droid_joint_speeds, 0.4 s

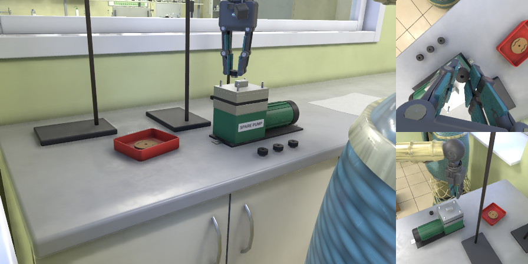R joints 135 50 69 105 -60 -97 -75, 657 -242 207, 1 0 -100, 80 60 1, 21. Torso joints 447. Camera 33 302 320, 77 -54 -32, -57 -82 2

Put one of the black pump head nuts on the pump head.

[-0.27, -0.08, 0.19, -0.36, -0.16, -0.11, -1.91, 1.00, -0.004]
